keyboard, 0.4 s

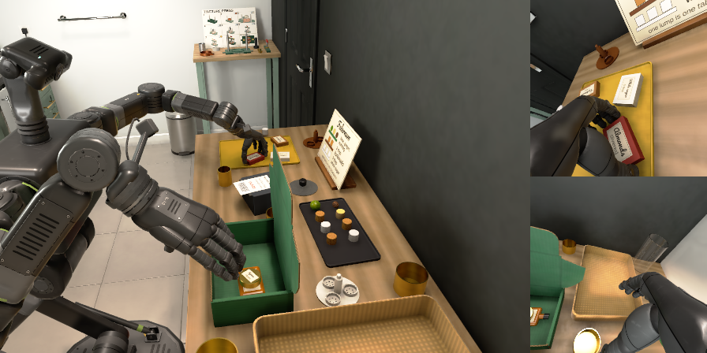R -108 417 470, 7 97 23, 96 0 -27, 96, tips 15 -12 123, 21 106 124, 4 106 125, -13 107 122, -28 104 102. L -60 710 1332, 0 100 0, -78 0 -62, 77, tips 15 -2 125, 21 -95 126, 4 -93 126, -13 -90 121, -27 -83 109. Base. Camera 731, -1 51 86, 100 3 0

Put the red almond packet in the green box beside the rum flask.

L> x6 thumb 0 1 0 index 0 2 0 middle 0 6 0 ring 0 1 0 little 0 7 0
